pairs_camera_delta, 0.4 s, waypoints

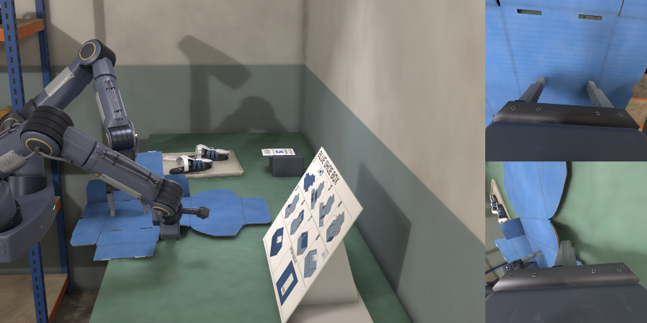R -189 187 1651, -4 45 89, 3 89 -45, 0. L -338 147 1819, 5 95 31, -100 6 -2, 85. Base. Camera 1517, 0 -95 -31

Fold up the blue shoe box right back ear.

R: position x=-2 y=-46 z=+29 rotation rx=+0.2 ry=+0.0 rz=+0.1 | L: position x=+1 y=+8 z=+3 rotation rx=-0.1 ry=-1.4 rz=+2.8 grip=+1 | base forward=+0 left=+0 turn_left=+0.0
